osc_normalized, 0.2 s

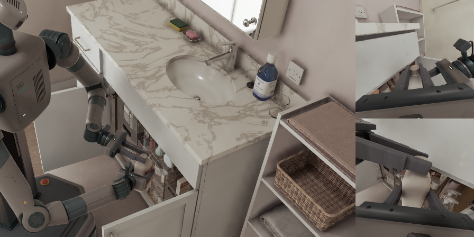R 511 191 508, 3 90 -44, 100 -3 0, 67. L 515 177 603, 98 2 -19, 2 -100 0, 30. Camera 1013 -1008 1950, -22 72 -65, 93 36 8

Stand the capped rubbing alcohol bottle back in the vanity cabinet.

[0.000, 0.000, -0.106, 0.000, 0.000, 0.000, 0.02, 0.000, 0.000, -0.109, 0.000, 0.000, 0.000, 0.65]
